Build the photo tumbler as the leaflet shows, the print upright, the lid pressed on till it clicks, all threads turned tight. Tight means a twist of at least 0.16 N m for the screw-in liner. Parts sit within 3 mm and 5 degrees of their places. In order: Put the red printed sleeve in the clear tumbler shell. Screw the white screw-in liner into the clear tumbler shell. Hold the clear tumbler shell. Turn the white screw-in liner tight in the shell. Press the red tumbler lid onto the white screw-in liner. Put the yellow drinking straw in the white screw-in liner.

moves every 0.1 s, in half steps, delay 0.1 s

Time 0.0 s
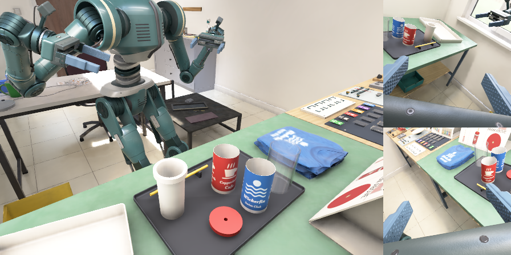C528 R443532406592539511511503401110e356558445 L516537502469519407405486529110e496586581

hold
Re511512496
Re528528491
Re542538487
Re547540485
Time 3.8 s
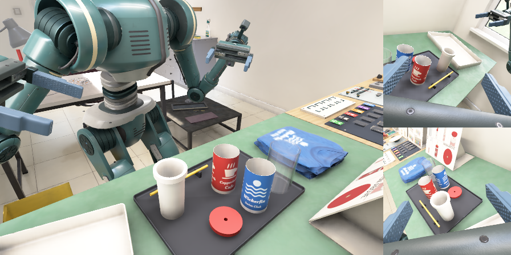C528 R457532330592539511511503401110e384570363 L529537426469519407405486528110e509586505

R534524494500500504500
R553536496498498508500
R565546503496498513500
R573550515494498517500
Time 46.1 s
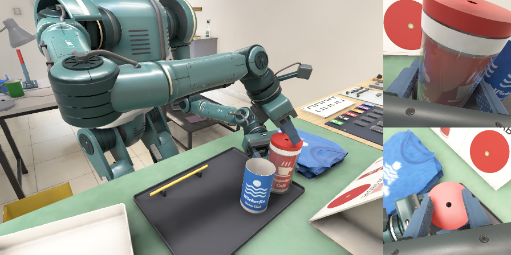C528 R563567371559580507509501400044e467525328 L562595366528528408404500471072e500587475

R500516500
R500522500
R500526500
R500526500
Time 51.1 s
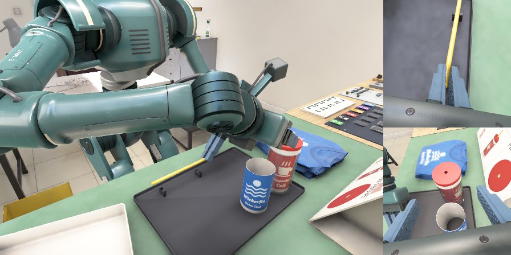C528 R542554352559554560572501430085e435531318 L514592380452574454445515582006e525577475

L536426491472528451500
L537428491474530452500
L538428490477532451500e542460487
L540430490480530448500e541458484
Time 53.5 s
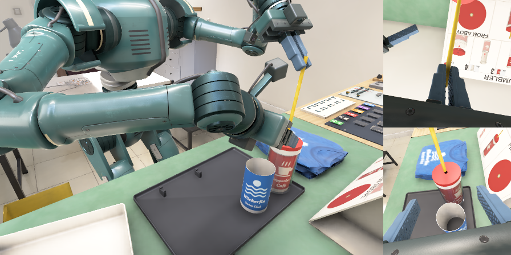C528 R542554352559554560572501430085e435531318 L562526370532570437589501546006e559526468

L504514502
L500510500
L500508500
L500508500
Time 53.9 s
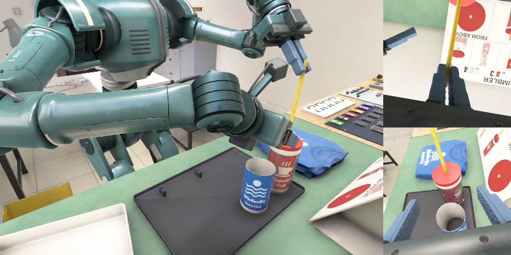C528 R542554352559554560572501430085e435531318 L562529370532570437589501546006e559528468

hold
hold
hold
L500510500
L500524500
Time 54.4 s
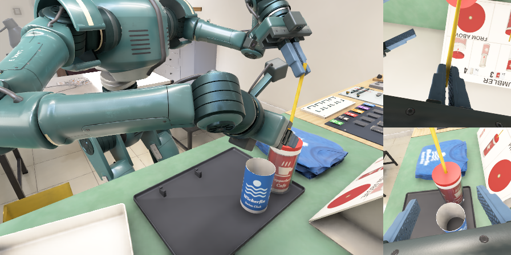C528 R542554352559554560572501430085e435531318 L562530370532570437589501546006e559529469

L498544499
L498556499
L498570499
L499576502e490546517
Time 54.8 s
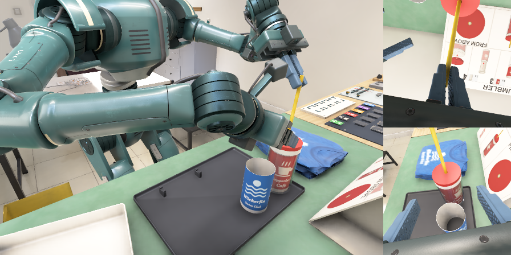C528 R542554352559554560572501430085e435531318 L562538370533570437589500546006e559533470

L499580502e488546516
L500576500e488542516
L498566499
L498552499
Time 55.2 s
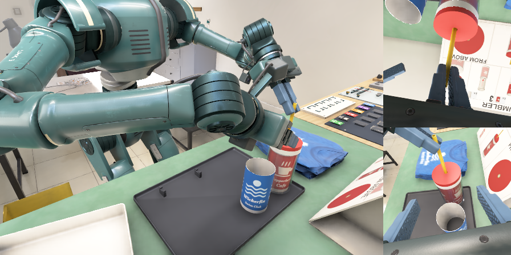C528 R542554352559554560572501430085e435531318 L562554370532570437589500546006e556542474

L497536501
L500520500
L500508500
hold
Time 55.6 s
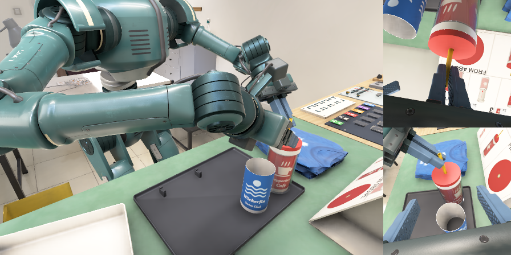C528 R542554352559554560572501430085e435531318 L562562370532570437589500546006e555546476

hold
hold
L500500500500500500519
hold
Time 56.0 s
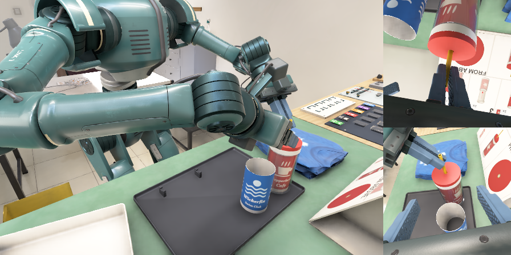C528 R542554352559554560572501430085e435531318 L562563370533570437589500546012e555546476

hold
hold
L497490507500500500512
L492474521
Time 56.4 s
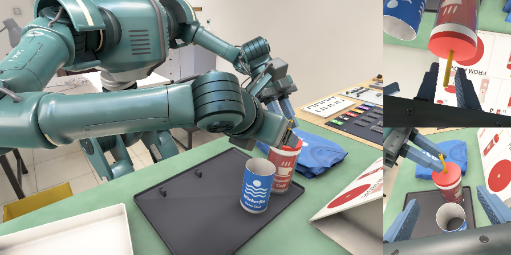C528 R542554352559554560572501430085e435531318 L562563370532570437589500546029e555546476

L493456539500500500524
L499444553
L512440563501500498530
L524444569e514474553
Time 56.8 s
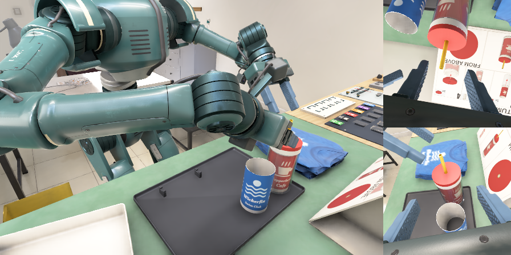C528 R542554352559554561572501430085e435531318 L562551381533570437589500546064e558541484

L531452564502500501521e510480554
L529462554
L521476535
L510488516
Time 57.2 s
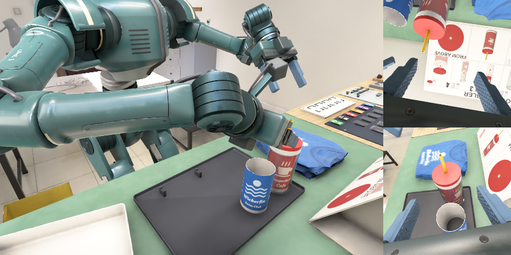C528 R542554352559554561572501430085e435531318 L567543391533571437589500546085e560538492

hold
hold
hold
hold
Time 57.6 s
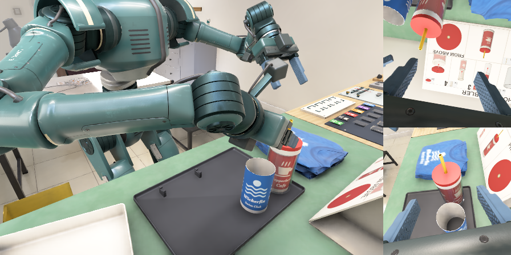C528 R542554352559554560572501430085e435531318 L568542392532571437589500546085e560537494

hold
hold
hold
hold
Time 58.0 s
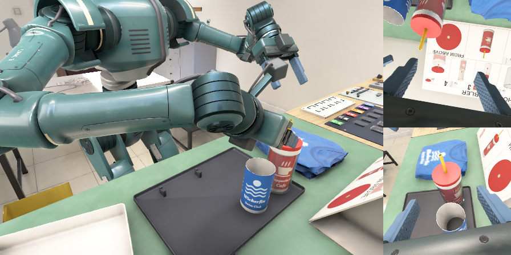C528 R542554352559554560572501430085e435531318 L568542392532571437589500546085e560537494

hold
hold
hold
hold
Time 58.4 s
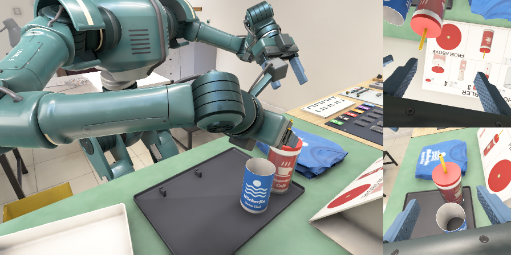C528 R542554352559554560572501430085e435531318 L568542392532571437589500546085e560537494

done
